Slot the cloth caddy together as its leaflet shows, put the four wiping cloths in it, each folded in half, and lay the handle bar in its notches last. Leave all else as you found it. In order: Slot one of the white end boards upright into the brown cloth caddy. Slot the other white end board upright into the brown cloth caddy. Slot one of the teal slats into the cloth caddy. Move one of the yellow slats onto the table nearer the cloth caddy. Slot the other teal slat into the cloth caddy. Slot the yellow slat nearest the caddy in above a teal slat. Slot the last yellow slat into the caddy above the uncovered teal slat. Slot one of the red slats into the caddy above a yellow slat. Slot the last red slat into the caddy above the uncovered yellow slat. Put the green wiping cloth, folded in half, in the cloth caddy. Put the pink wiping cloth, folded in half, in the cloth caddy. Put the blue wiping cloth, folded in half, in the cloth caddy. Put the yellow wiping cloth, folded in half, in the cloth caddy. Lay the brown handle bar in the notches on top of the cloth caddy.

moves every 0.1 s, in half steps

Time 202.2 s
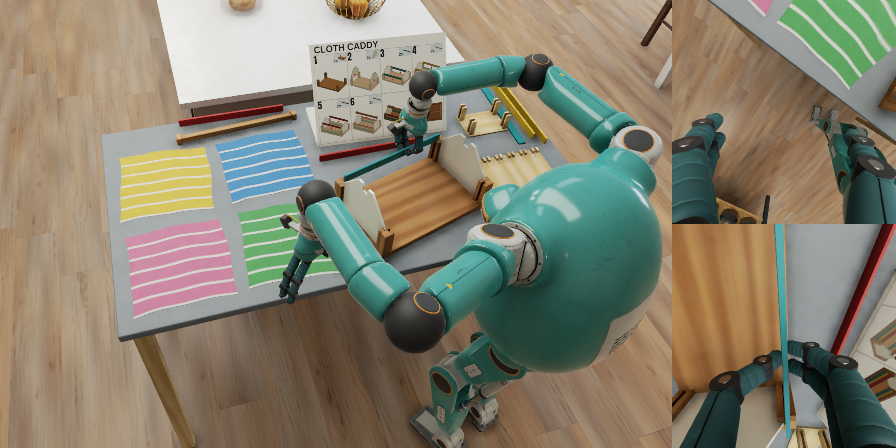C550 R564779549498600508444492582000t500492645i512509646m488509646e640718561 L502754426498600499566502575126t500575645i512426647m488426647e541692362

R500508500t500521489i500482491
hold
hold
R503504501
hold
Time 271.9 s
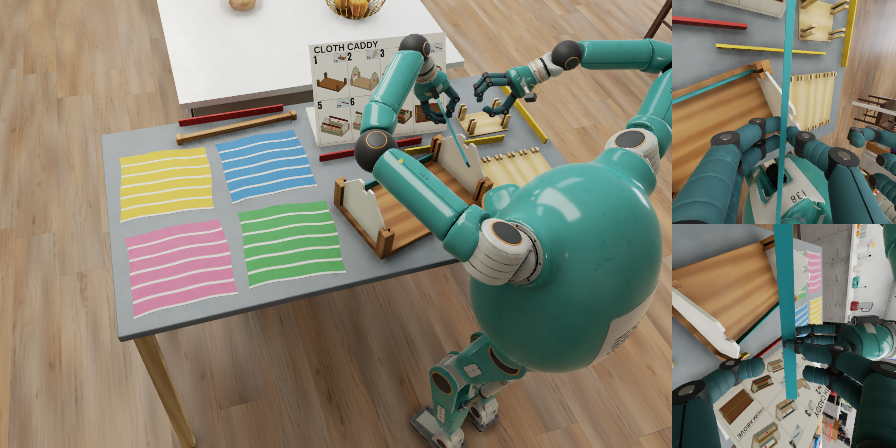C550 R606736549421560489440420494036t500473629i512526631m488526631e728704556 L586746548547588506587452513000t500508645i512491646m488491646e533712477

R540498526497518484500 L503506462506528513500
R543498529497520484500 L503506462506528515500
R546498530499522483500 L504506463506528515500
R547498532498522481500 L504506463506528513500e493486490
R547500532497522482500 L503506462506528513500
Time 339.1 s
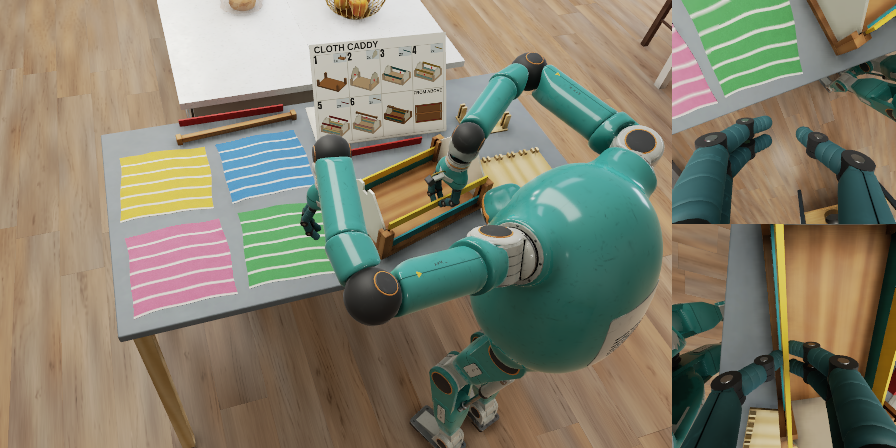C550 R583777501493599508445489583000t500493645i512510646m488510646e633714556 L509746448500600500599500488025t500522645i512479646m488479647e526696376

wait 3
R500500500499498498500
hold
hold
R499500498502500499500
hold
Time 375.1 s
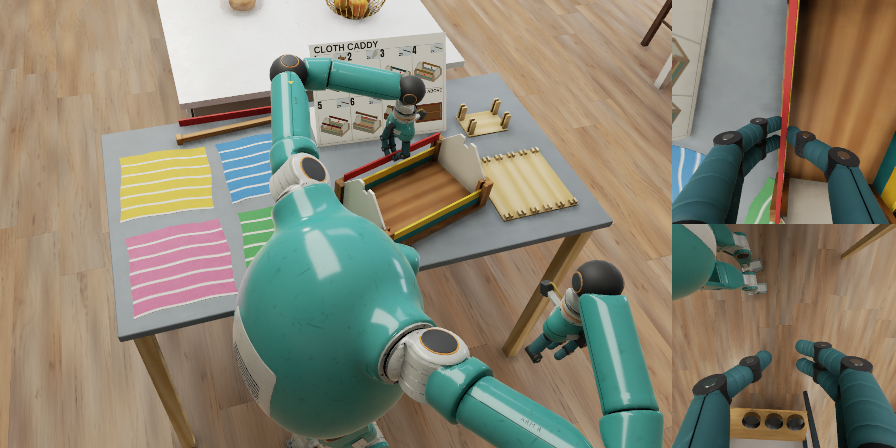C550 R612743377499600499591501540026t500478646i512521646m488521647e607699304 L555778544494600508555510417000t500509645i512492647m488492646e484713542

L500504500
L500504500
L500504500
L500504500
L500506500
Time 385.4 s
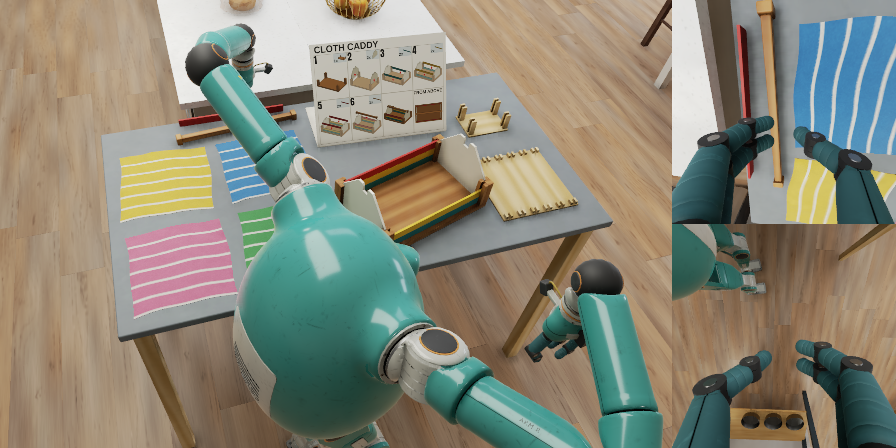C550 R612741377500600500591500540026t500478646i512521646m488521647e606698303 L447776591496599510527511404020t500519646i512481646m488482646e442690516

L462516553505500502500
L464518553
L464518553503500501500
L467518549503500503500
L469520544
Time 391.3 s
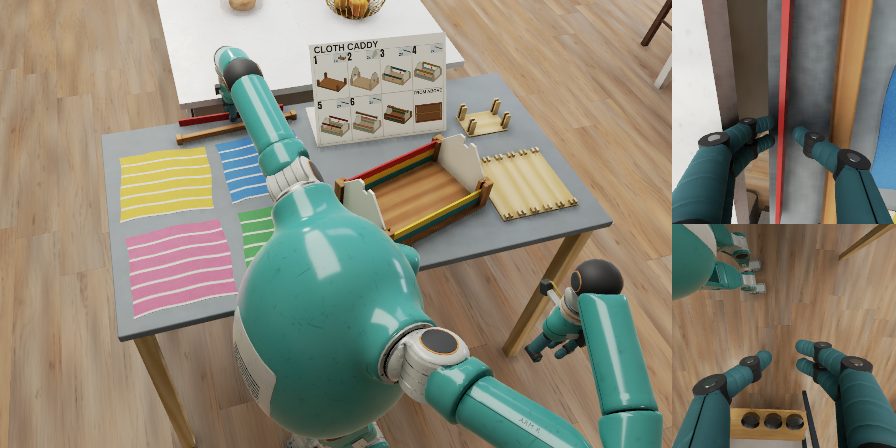C550 R612741377500600500591500540026t500478646i512521646m488521647e606698303 L434802608494598517527518405016t500517646i512483646m488484647e457712534

Lt500495500i500504500
Lt500495500i500504500m500505500
Lt500495500i500504500m500505500
Lt500495500i500504500m500505500
Lt500495500i500504500m500505500
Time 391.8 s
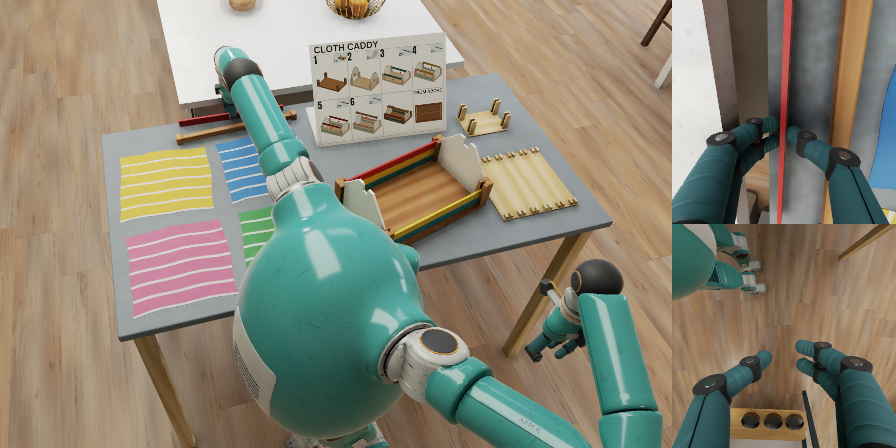C550 R612741377500600500591500540026t500478646i512521646m488521647e606698303 L434802608494598517527518405004t500511646i512488646m488489647e457712534

Lt500500499i500504500m500500499
Lt500498499i500501500m500502499
Lt500490496i500505498m500507497
Lt500481492i500511495m500514495
Lt500476487i500517492m500519492
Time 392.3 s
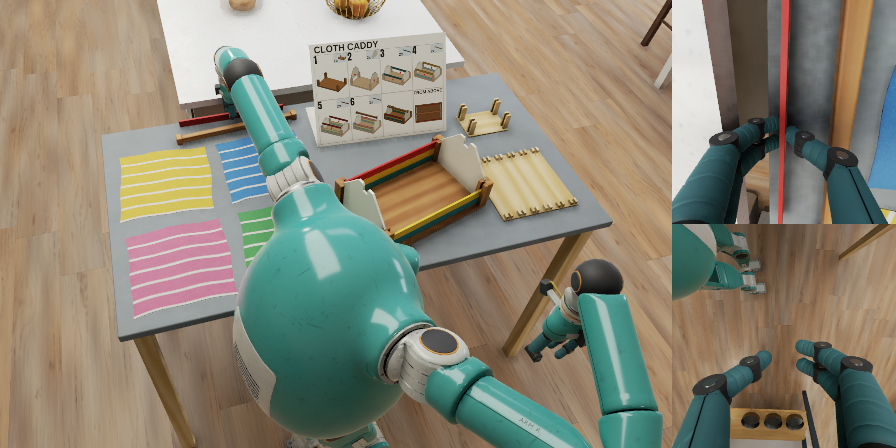C550 R612741377500600500591500540026t500478646i512521646m488521647e606698303 L434802608494598517527518405001t500508645i512490647m488490647e457712534

Lt500478487i500517491m500519491
Li500518491
Lm500519491
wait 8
L500496500
L500488500
L501478497
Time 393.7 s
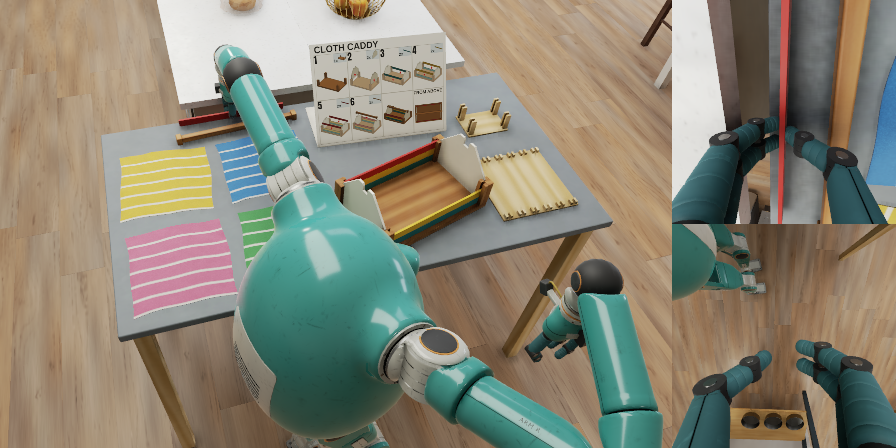C550 R612741377500600500591500540026t500478646i512521646m488521647e606698303 L434800608494598517527518405000t500508645i512490646m488491647e457711534

L501472497
L501466497
L501462493
L503458488
L507454480
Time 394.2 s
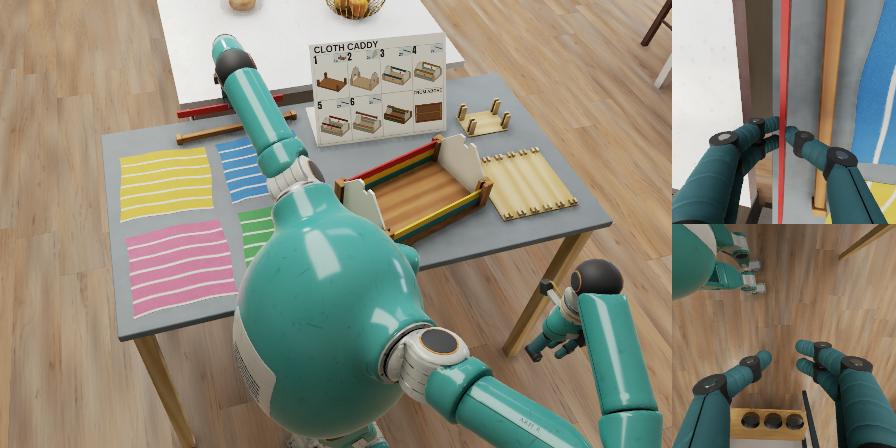C550 R612741377500600500591500540026t500478646i512521646m488521647e606698303 L435790606494598517527518405000t500508645i512490646m488491647e454703530

L510448472
L516448462
L523452453497500499500
L530458443495498498500e490440456
L538462436495498498500
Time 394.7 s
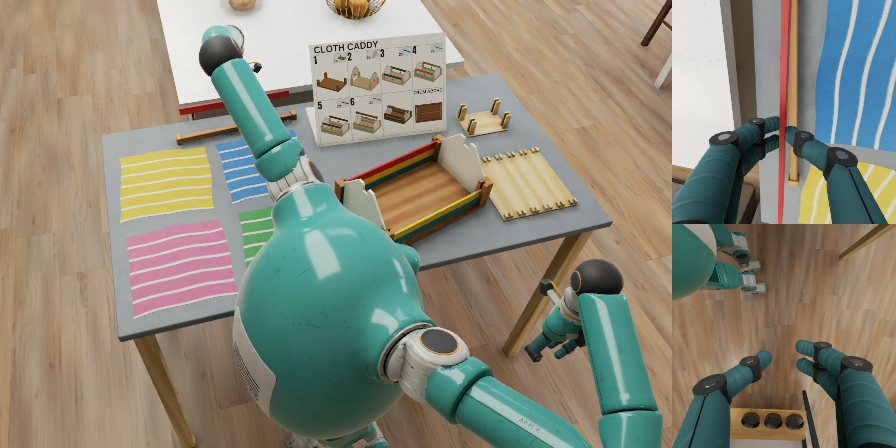C550 R612741377500600500591500540026t500478646i512521646m488521647e606698303 L441777593494599515528516405000t500508645i512490646m488491647e449687519

L541464432495498498500
L542464432493498499500
L542466432493498499500
L542466432495498498500
L542466432494500496500
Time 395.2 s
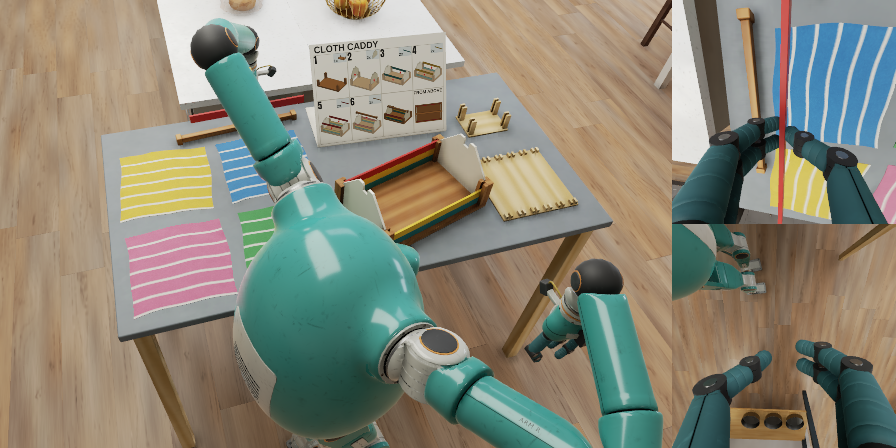C550 R612741377500600500591500540026t500478646i512521646m488521647e606698303 L453767575495599511529512405000t500507645i512490646m488491647e448672505

L542468436494498496500
L538476451495498498500e492482466
L531486467e461514475
L527492477497498499500e433544481
L525492478e424566485
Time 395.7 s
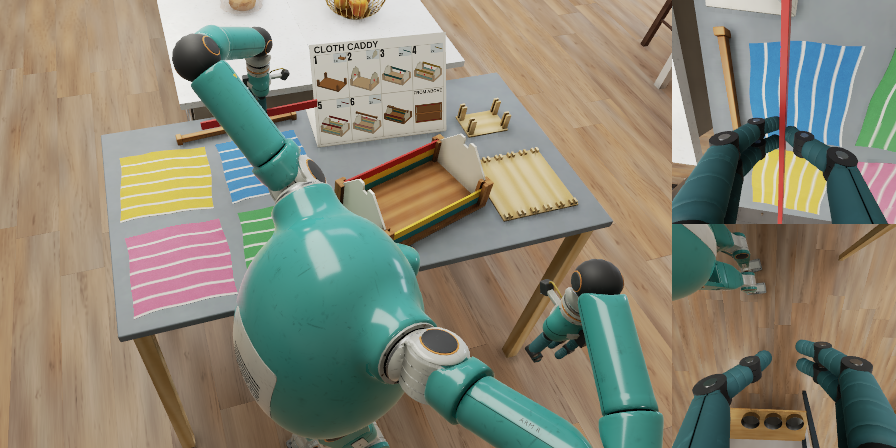C550 R612741377500600500591500540026t500478646i512521646m488521647e606698303 L462762564496600508531509405000t500507645i512490646m488491647e441672496

L533490475e431574491
L553488466500496500500e460550498
L570484461500494500500e491516504
L577484456
L579484455497496499500
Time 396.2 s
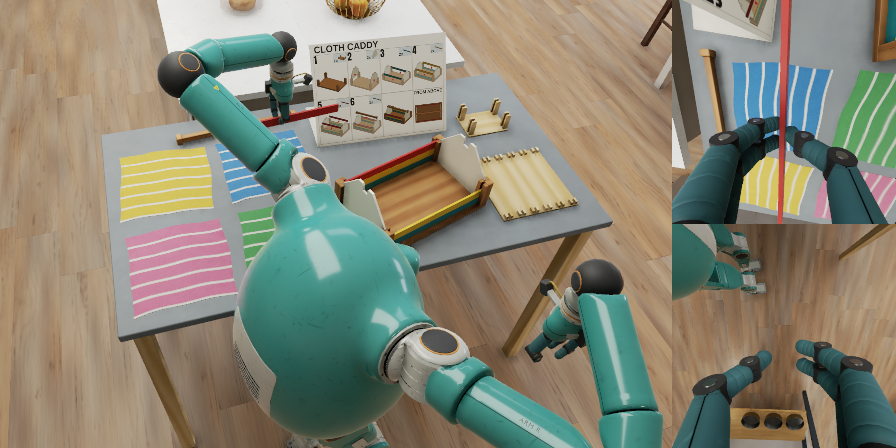C550 R612741377500600500591500540026t500478646i512521646m488521647e606698303 L479758554496600508534509406000t500507645i512490646m488491647e432682495

L577486456497494499500
L577486456499494498500
L576486454
L576486454499496498500t500479489i500518491e518506536
L574490455499492498500e523512542
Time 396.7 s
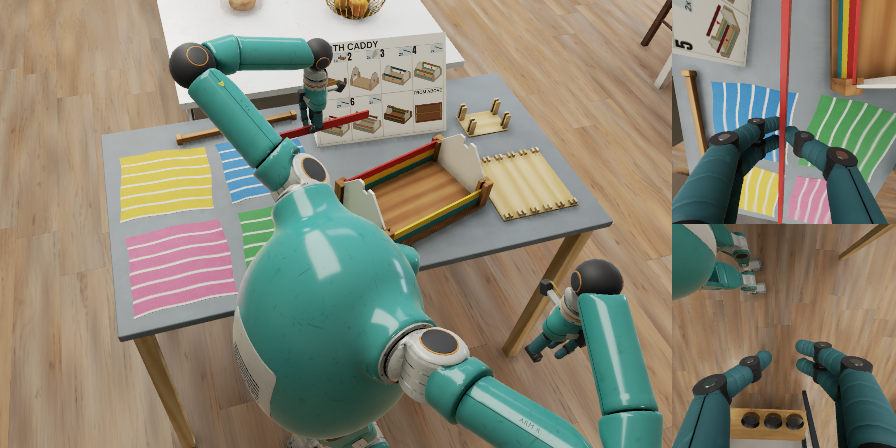C550 R612741377500600500591500540026t500478646i512521646m488521647e606698303 L498754543496600508538509408000t500507645i512490646m488491647e437681502

L561492460
L532496478
L508500494
L500500500500498500500
hold
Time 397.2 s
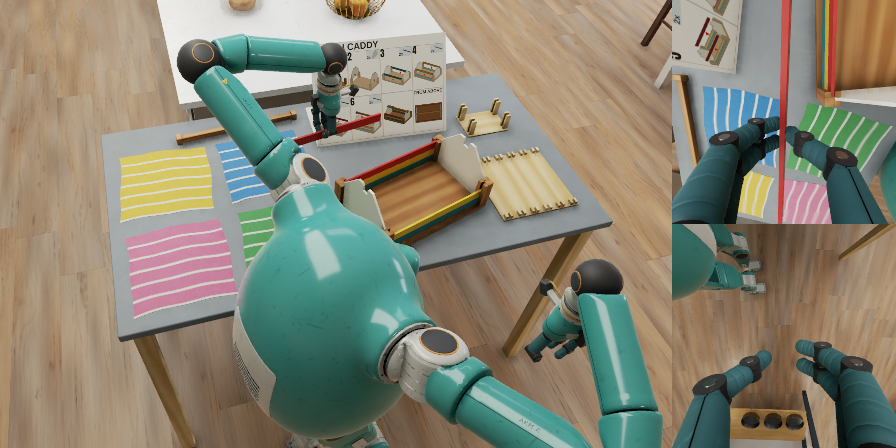C550 R612741377500600500591500540026t500478646i512521646m488521647e606698303 L506753537496600508541509409000t500508645i512490646m488491647e440682507

hold
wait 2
L501502502
L504502505
L503502503
hold
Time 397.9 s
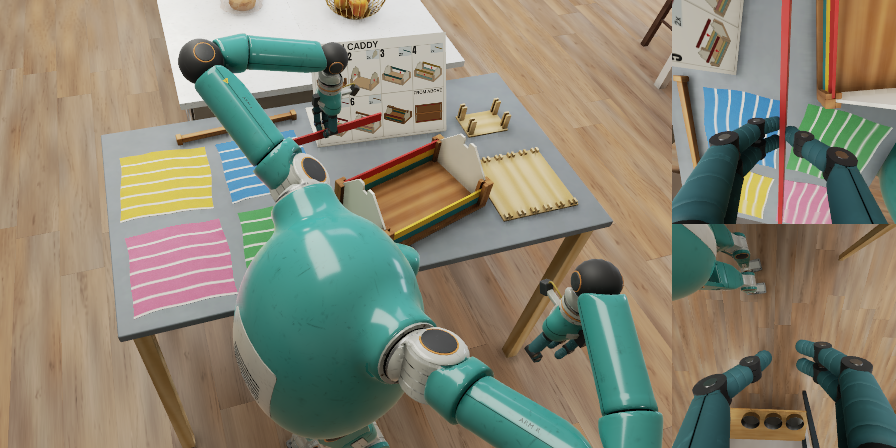C550 R612741377500600500591500540026t500478646i512521646m488521647e606698303 L507754538496600508541509409000t500508645i512490646m488491647e440682508

hold
L529496477498498501500
L561492454498494501500
L574492449500492500500
L574494449499492498500
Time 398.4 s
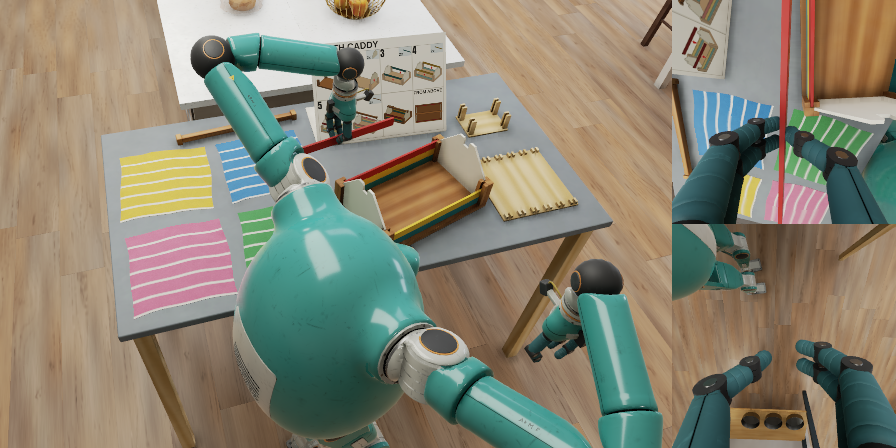C550 R612741377500600500591500540026t500478646i512521646m488521647e606698303 L517752530495600507544509411000t500508645i512490646m488491647e447686516

L573496451499494498500
L572498456498494501500
L572502460
L572504465500496500500
L572506465500496500500e603556547
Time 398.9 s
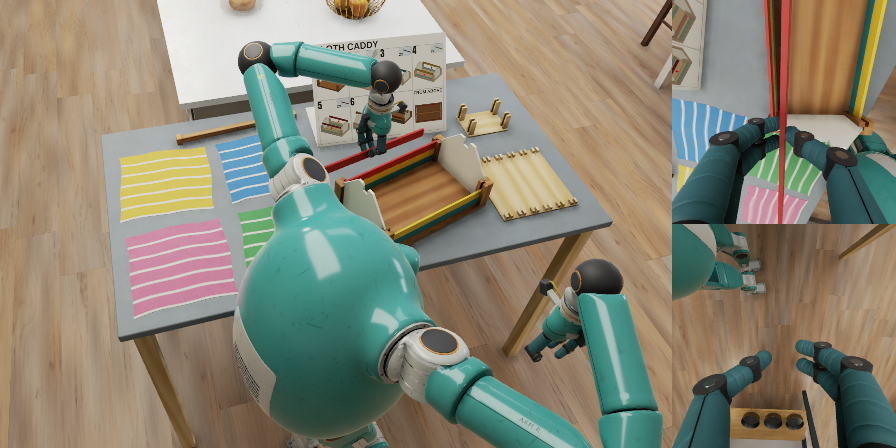C550 R612741377500600500591500540026t500478646i512521646m488521647e606698303 L537752519495600507549509413000t500508645i512490646m488491647e469702537

L571506463
L571504463499498498500
L572506465499496498500e595516509
L572506465500496500500e589494499
L571504463e584484492
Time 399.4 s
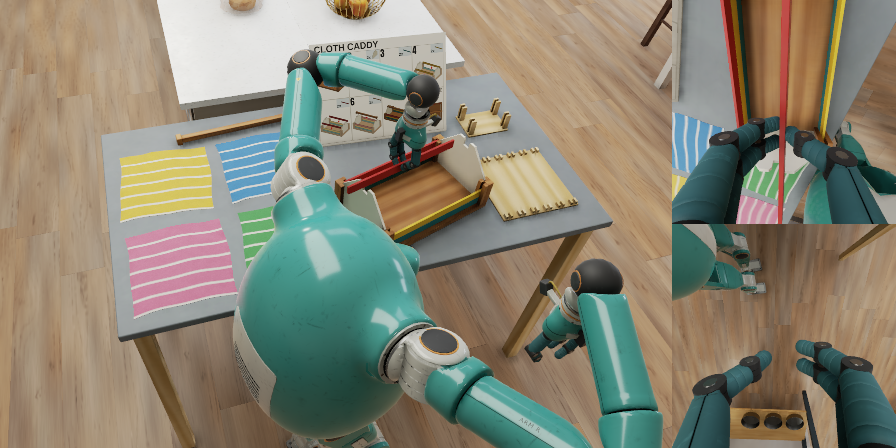C550 R612741377500600500591500540026t500478646i512521646m488521647e606698303 L555754510495600507551508414000t500508645i512490646m488491647e497709542

L570504465500498500500e580486489
L568506466499496498500e574488485
L563512470e565490483
L555518476e556498484
L542530482
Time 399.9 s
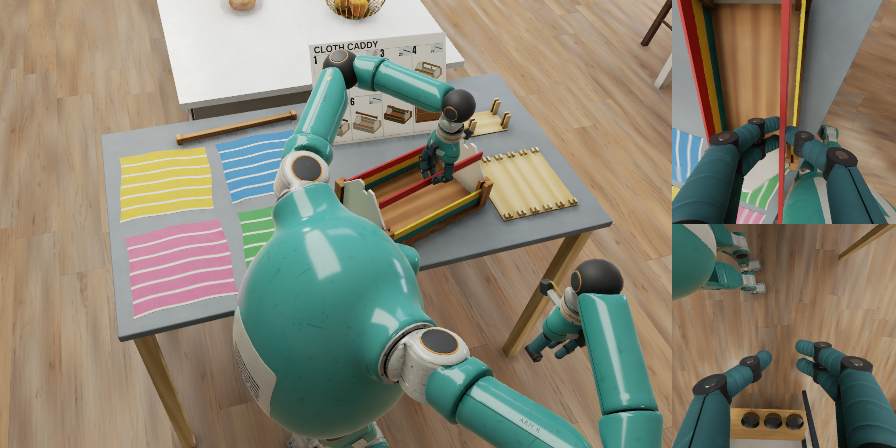C550 R612741377500600500591500540026t500478646i512521646m488521647e606698303 L575756501495600506553508416000t500508645i512490646m488491647e517706539

L534538488
L526540491
L521542493500498500500
L514538496
L506534499
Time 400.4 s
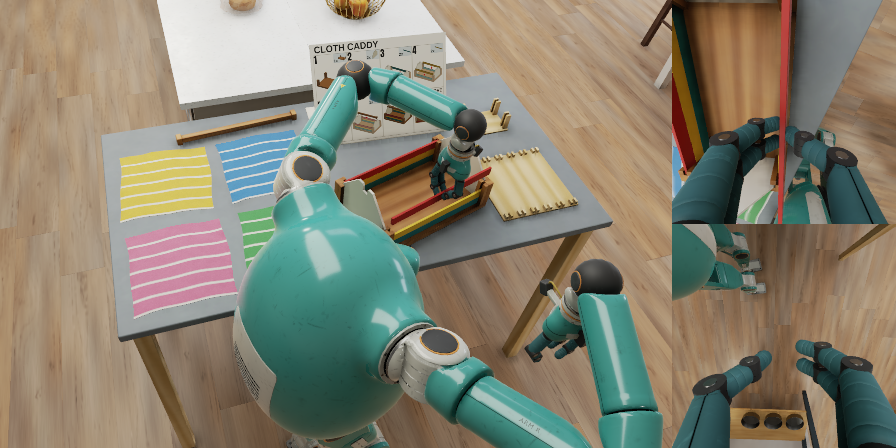C550 R612741377500600500591500540026t500478646i512521646m488521647e606698303 L582767499494600506554508416000t500508645i512490646m488491647e524712537

L500532500
L498530501
L498526501
L498522501
L500512500
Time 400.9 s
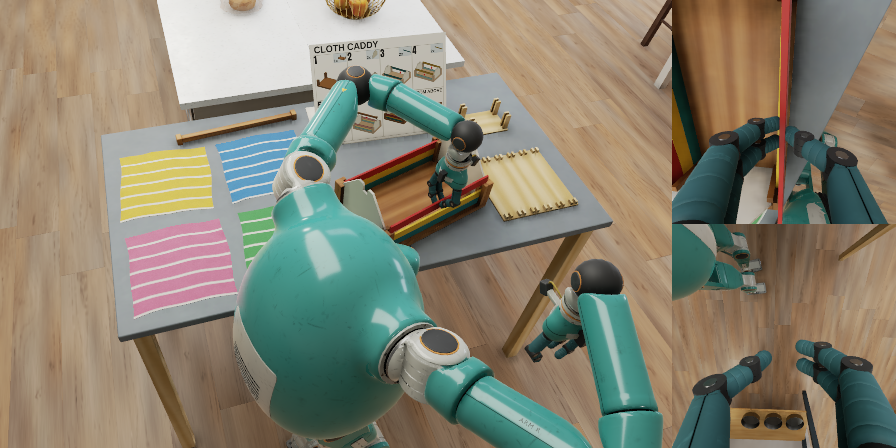C550 R612741377500600500591500540026t500478646i512521646m488521647e606698303 L582775499495600506554508416000t500508645i512490646m488491647e524716538

L500504500
L500502500
hold
hold
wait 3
L500502500
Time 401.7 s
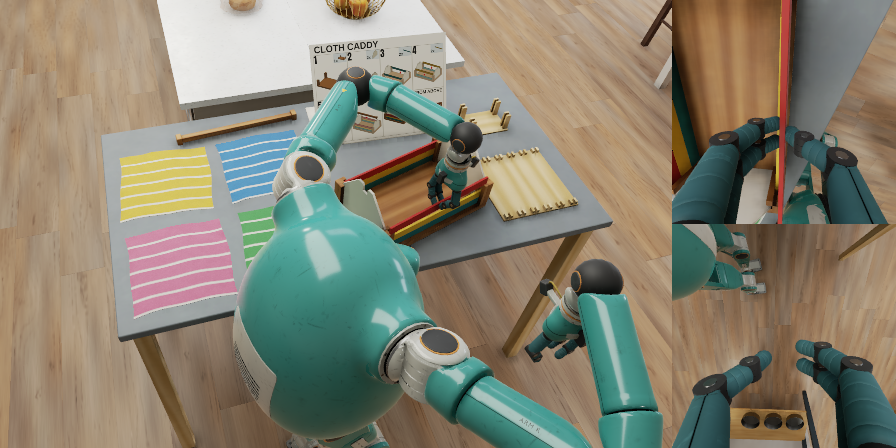C550 R612741377500600500591500540026t500478646i512521646m488521647e606698303 L582776499495600506554508416000t500508645i512490646m488491647e524717538

L497504499
hold
L500500500
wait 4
L500500500501500502500
L501498502503502501500
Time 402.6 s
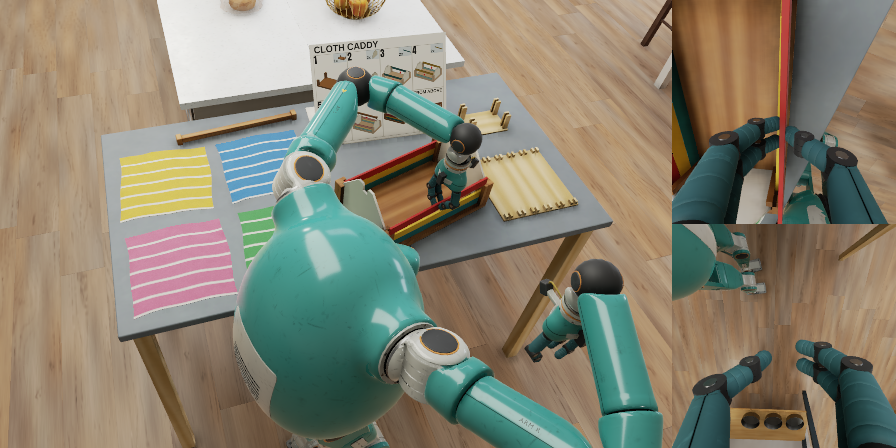C550 R612741377500600500591500540026t500478646i512521646m488521647e606698303 L582776499494600506554509416000t500508645i512490646m488491647e524717538

L501498502503502501500
L501498502503500503500
L502498504
L502498504501500502500
L501500506501502502500
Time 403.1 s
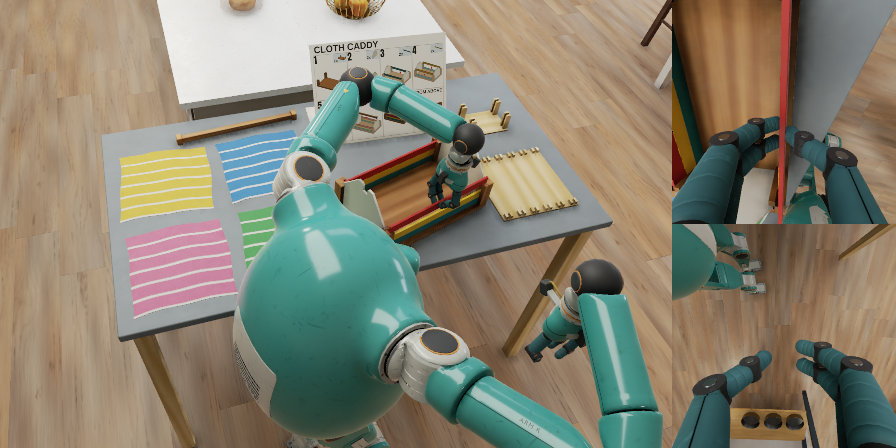C550 R612741377500600500591500540026t500478646i512521646m488521647e606698303 L582776500492599509553511416000t500508645i512490646m488491647e525717537

L501500506
L501500506
L501500506
L500502504t500480489i500519490
L500502504
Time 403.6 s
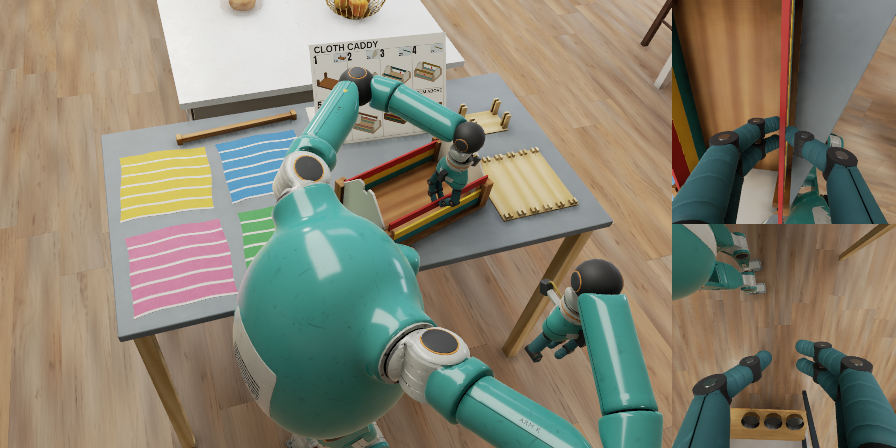C550 R612741377500600500591500540026t500478646i512521646m488521647e606698303 L582776501492599509552512415000t500508645i512490646m488491647e525717537

hold
L501500502
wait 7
L500502500
hold
hold
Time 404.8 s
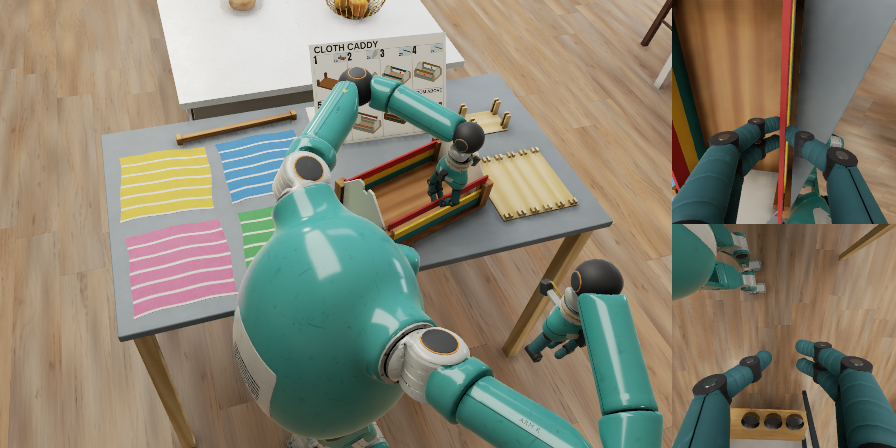C550 R612741377500600500591500540026t500478646i512521646m488521647e606698303 L582776502492599509552512415000t500508645i512491646m488491647e524717537

hold
hold
hold
hold
hold
hold
L500500500501500502500
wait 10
L497500499
hold
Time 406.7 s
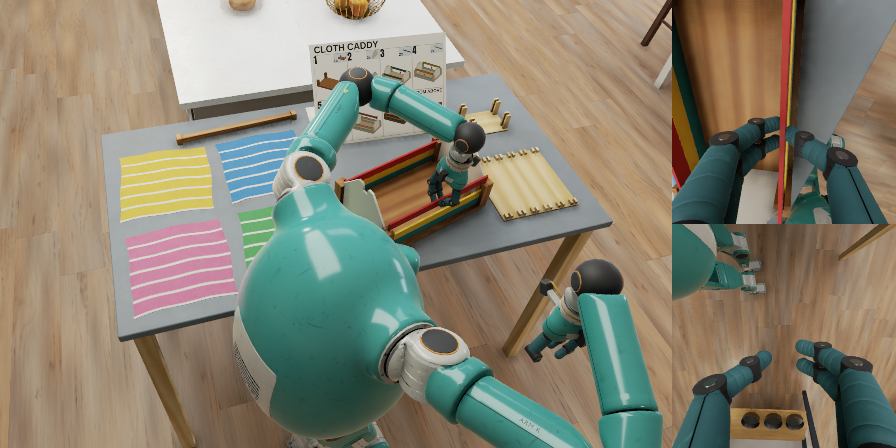C550 R612741377500600500591500540026t500478646i512521646m488521647e606698303 L582776502491599509552512415000t500508645i512491646m488491647e525717537

hold
hold
hold
hold
hold
Lm500520490
L500500500498498501500
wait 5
L502500499
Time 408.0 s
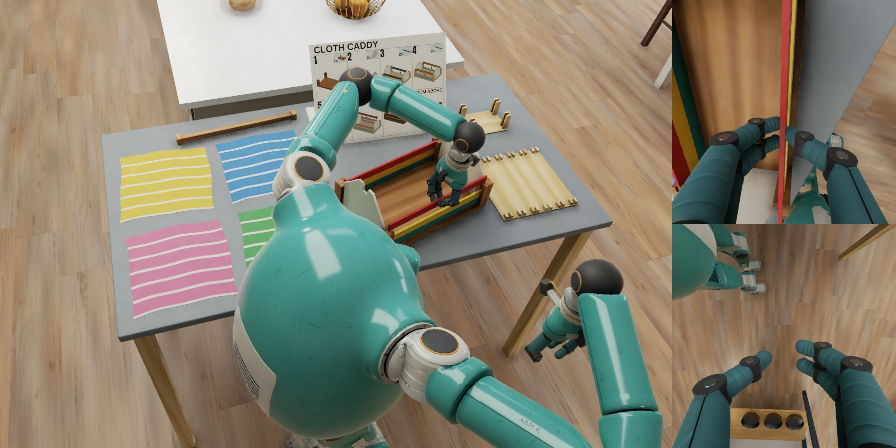C550 R612741377500600500591500540026t500478646i512521646m488521647e606698303 L582777502491599508553512416000t500508645i512491646m488491647e525717537

L504500498
hold
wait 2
L499502498
hold
L500504500
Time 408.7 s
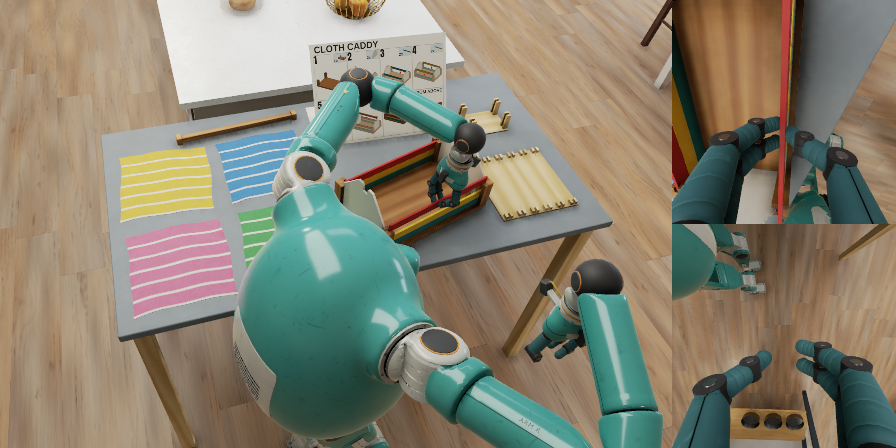C550 R612741377500600500591500540026t500478646i512521646m488521647e606698303 L582777501491599508553512416000t500508645i512491646m488491647e525717537

hold
hold
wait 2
L499500503
hold
L499500503
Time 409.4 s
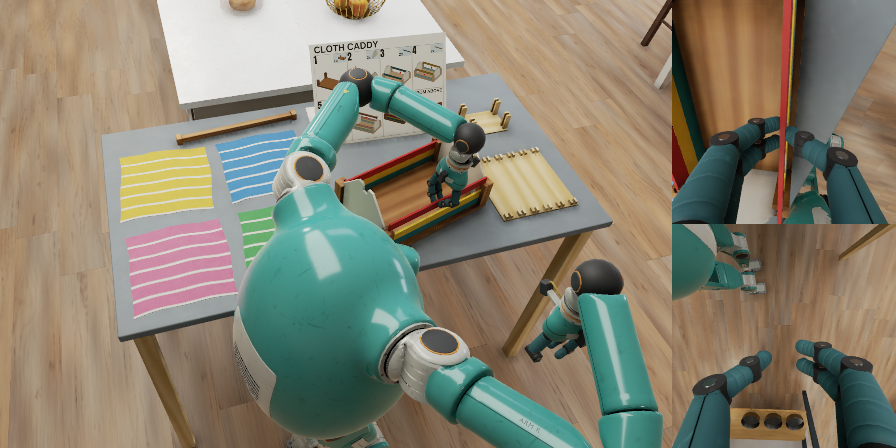C550 R612741377500600500591500540026t500478646i512521646m488521647e606698303 L582777501491599508553512416000t500508645i512491646m488491647e525717537

L499500503
hold
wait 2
L501500497
hold
hold
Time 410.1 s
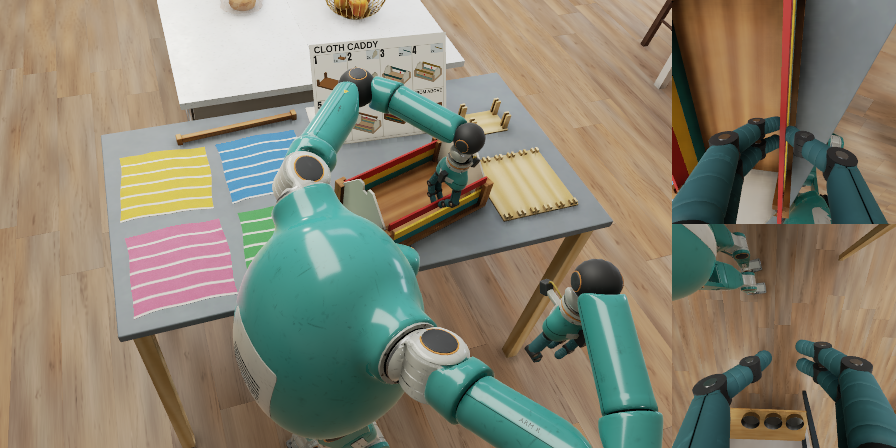C550 R612741377500600500591500540026t500478646i512521646m488521647e606698303 L582777501491599508553512416000t500508645i512491646m488491647e525717537

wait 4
L500502500502500499500
hold
L500504500
L501504502499500498500
L501506502
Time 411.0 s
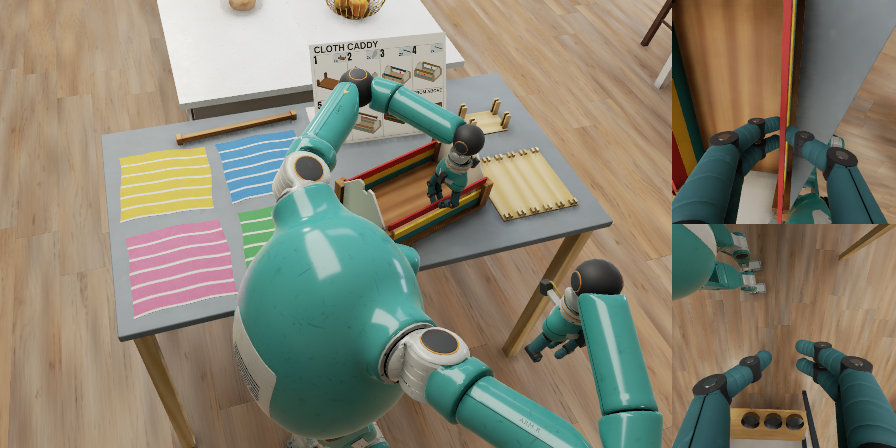C550 R612741377500600500591500540026t500478646i512521646m488521647e606698303 L582778502492599509553512416000t500508645i512491646m488491647e525718537

L498506501501500497500
hold
L500502500
hold
hold
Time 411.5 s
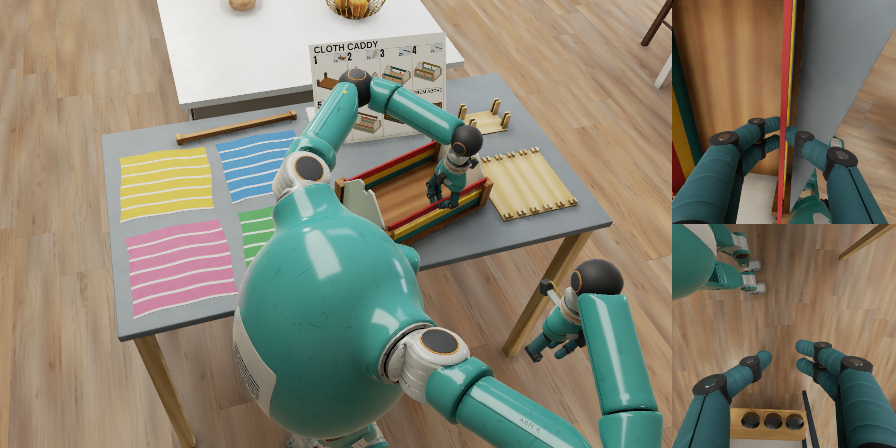C550 R612741377500600500591500540026t500478646i512521646m488521647e606698303 L582779502493599509553512416000t500508645i512491646m488491646e524718538

hold
L500504500
L500508500
L500510500
L500510500
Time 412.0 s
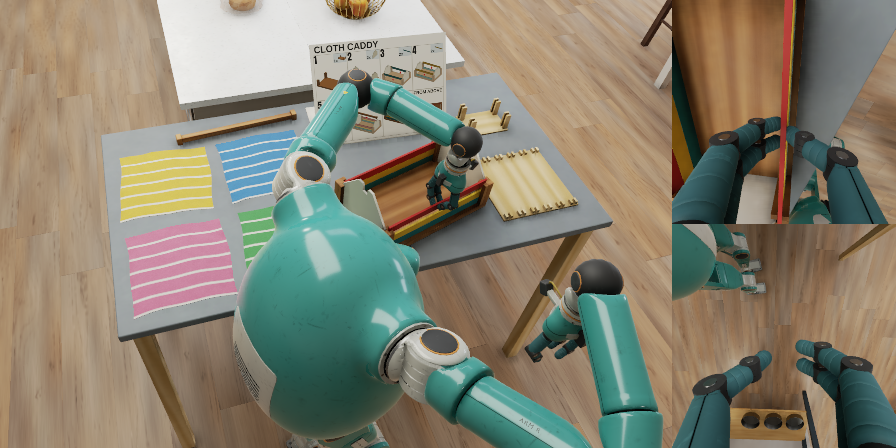C550 R612741377500600500591500540026t500478646i512521646m488521647e606698303 L582780502493599509553512416000t500508645i512491646m488491646e524719538

L500510500
L500512500
L500512500
L500512500
L500510500
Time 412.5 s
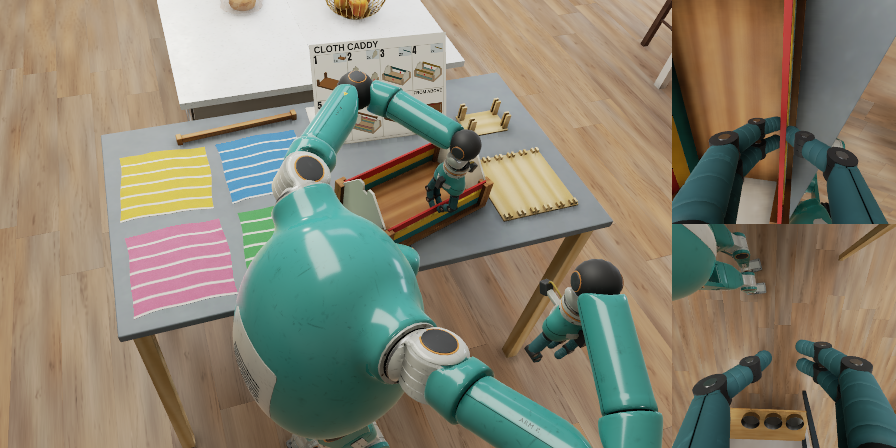C550 R612741377500600500591500540026t500478646i512521646m488521647e606698303 L582782502493599509553512416000t500508645i512491646m488491646e524720538

L500510500
L500508500
L500508500
L500508500
L500508500
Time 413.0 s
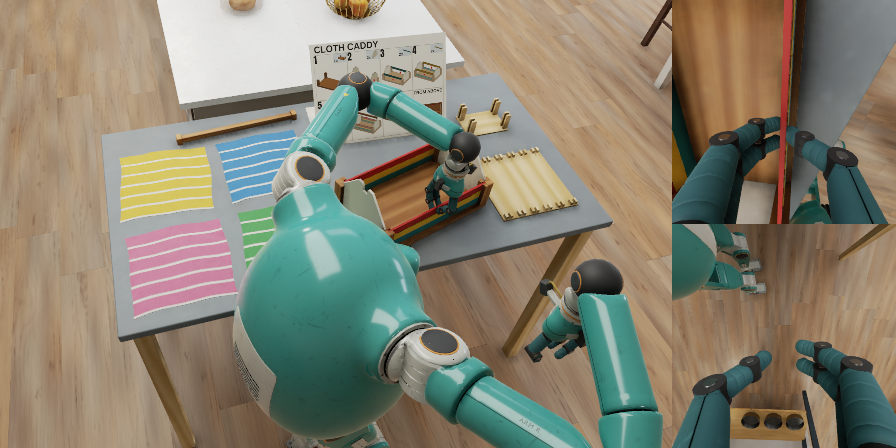C550 R612741377500600500591500540026t500478646i512521646m488521647e606698303 L582784502493599509553512416000t500508645i512491646m488491646e524721538

L500508500
hold
hold
L500502500t500489495i500509496m500510496
L500498500t500501500i500501500m500501500
L500498500t500501500i500499500m500499500
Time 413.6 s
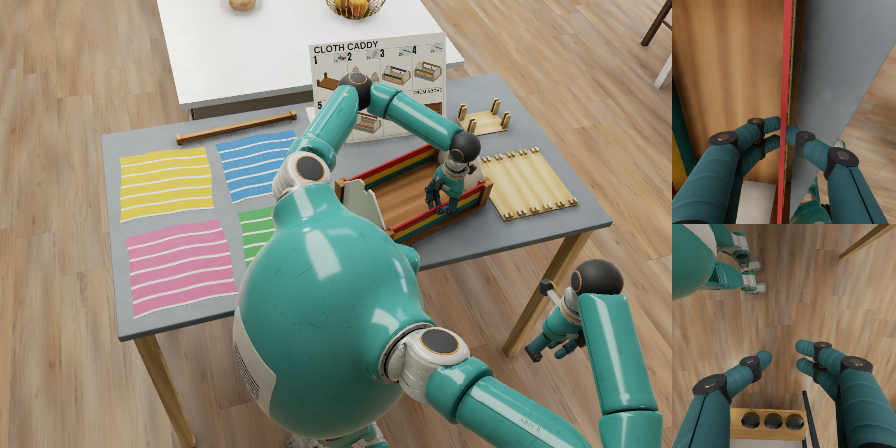C550 R612741377500600500591500540026t500478646i512521646m488521647e606698303 L582784502493599509553512416003t500510646i512490646m488490647e524721538

Lt500502500i500498500m500498500
Lt500503500i500497500m500497500
Lt500509500i500492500m500492500
Lt500513499i500488500m500488499
Lt500511500i500491501m500490500
Lt500506500i500495500m500494500
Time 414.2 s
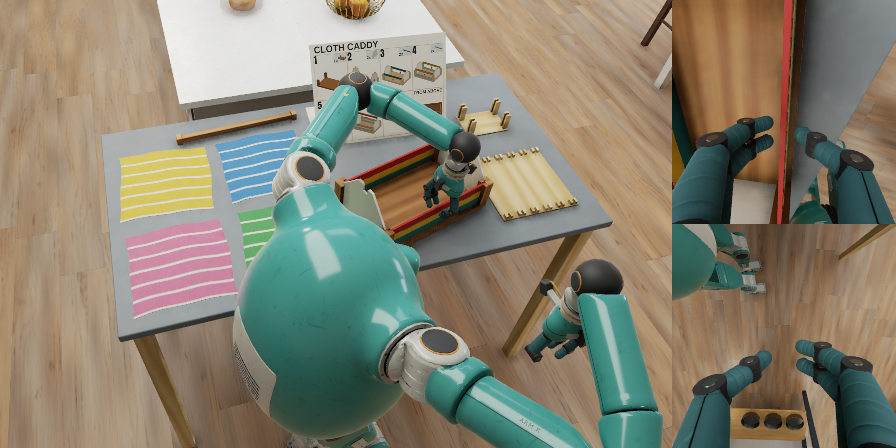C550 R612741377500600500591500540026t500478646i512521646m488521647e606698303 L582784502493599509553512416026t500522645i512479646m488479646e524721538

Li500498500
hold
hold
R498496501502500499500t500492500i500508500m500508500 L500496500t500508500i500492500m500492500
R496492502501500497500t500491500i500510500m500509500 L500490500
R494492511t500492500 L499472503
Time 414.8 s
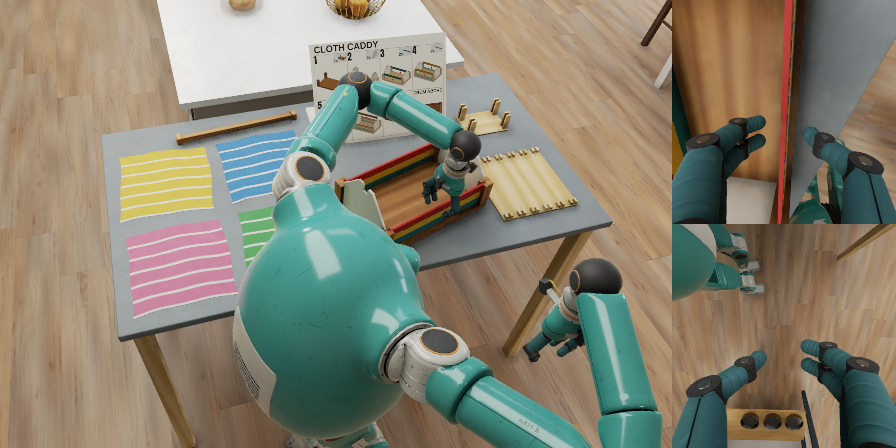C550 R611740377501600500591499540040t500471646i512528647m488528647e606698303 L582782502493599509553512416042t500531646i512471646m488471647e524720538

R493498525 L499456503e496470500
R491502539 L497446503500504500500
R489504550 L496444506500510500500
R488504558 L493458509498518501500
R487502560 L491474510498524501500
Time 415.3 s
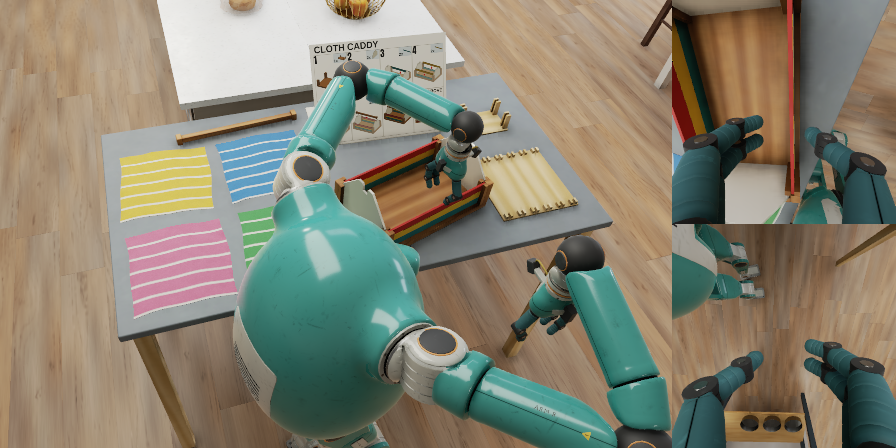C550 R608741390501600500591499540045t500468646i512531647m488530647e618701316 L581769503494599509544511411045t500532646i512469646m488469647e522713538

R485502561 L490482511498528501500
R484504559502498499500 L490484511498532501500
R486504558 L490486511498532501500
R485502561 L490486511498532501500
R487502560 L490488511498532501500
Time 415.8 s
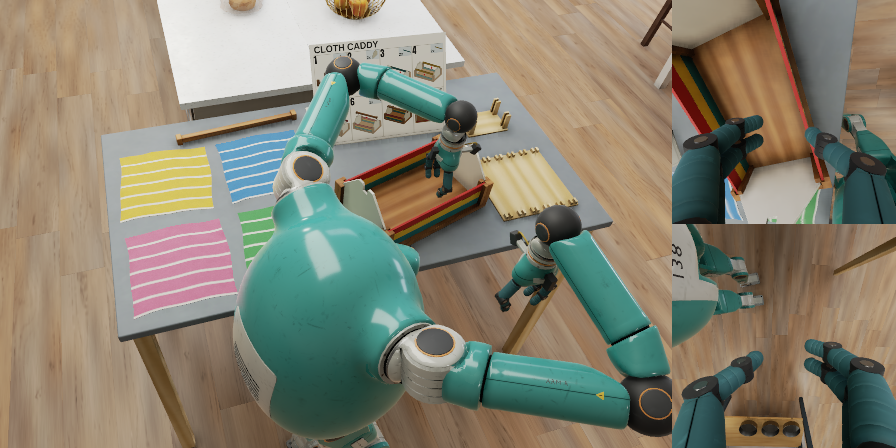C550 R604741407502600501591498541045t500468646i512531647m488530647e628702336 L578765506496599509516510402045t500532646i512469646m488469647e517711539

R486504558 L490486511498530501500
R485504561e513494566 L490486511498530501500
R485502561 L488486512498532501500
R487502560 L488486512498532501500
R487504560 L490488511498532501500
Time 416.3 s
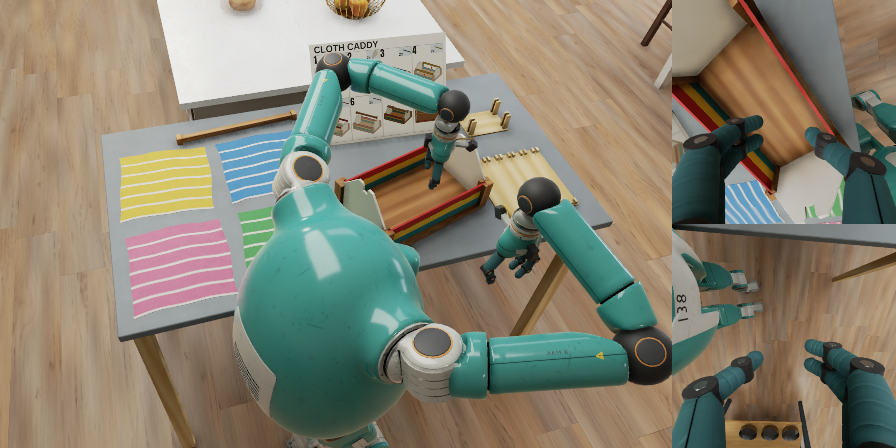C550 R599742423501600501591498541045t500468646i512531647m488530647e631701355 L575761509498600508486508401045t500532646i512469646m488469647e511709540

R486504558 L490488511498530501500
R485502561 L490486511496530502500
R485502561502498499500 L490486511498532501500
R487502560 L490486511498532501500
R486504558 L490486511498530501500
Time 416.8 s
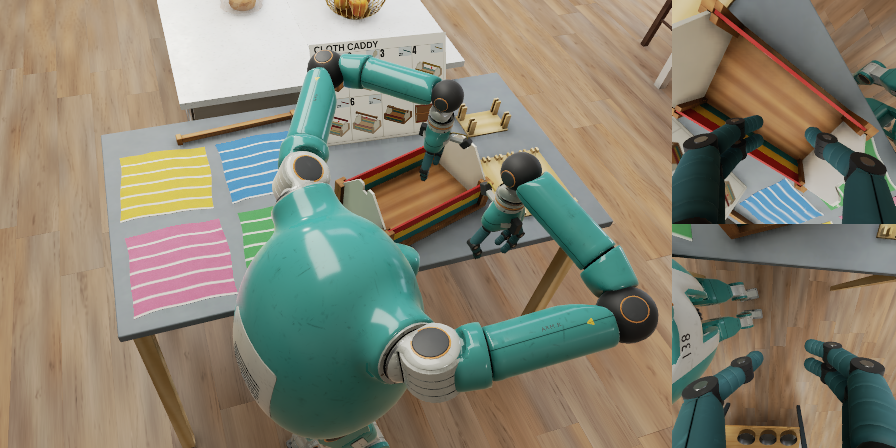C550 R595743438502600501591498542045t500468646i512531647m488530647e630701373 L572757512499600507459506409045t500532646i512469646m488469647e506708541

R487504560 L490486513498530501500
R485502561 L490486511498532501500
R485502561 L490486511498532501500
R487502560 L490486511498532501500
R486504558 L490486511498530501500
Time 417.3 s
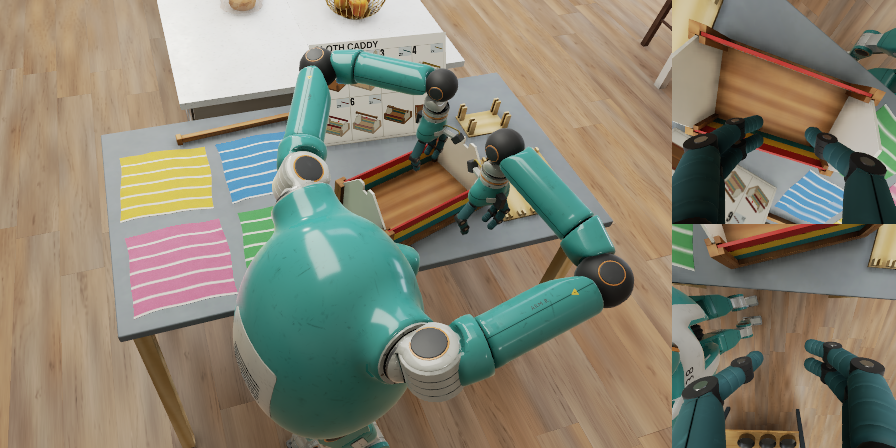C550 R591744456501600501591498542045t500468646i512531647m488530647e626700389 L569753515500600505432504427045t500532646i512469646m488469647e502707542

R486504558 L490486511498530501500
R487502560502498499500 L490486511497532499500e480490500
R486502558 L490486513497532499500e482490499
R486502554501500497500 L490486511498530501500e487494499
R490502543 L491488508498526501500e488496498
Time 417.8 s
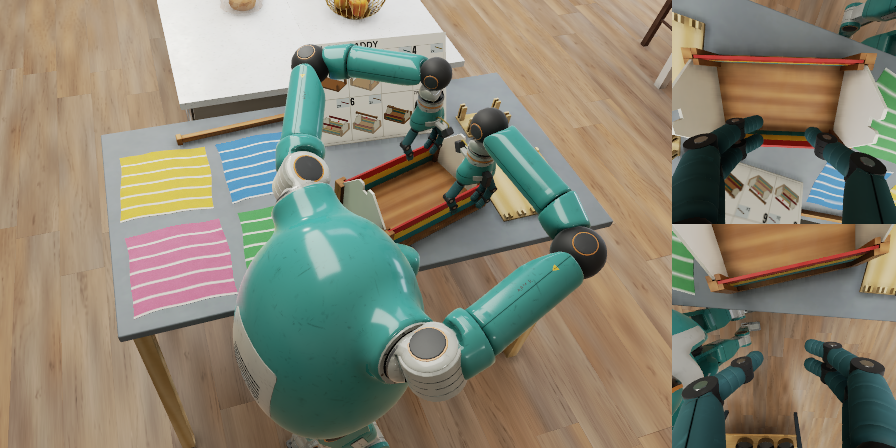C550 R586745472503600501590497542045t500468646i512531647m488530647e618700403 L566749518501600502414502450045t500532646i512469646m488469647e497705542

R493502529 L492492508498522501500
R496500517 L496494506498514501500
R499500507
L500500500500502500500
hold
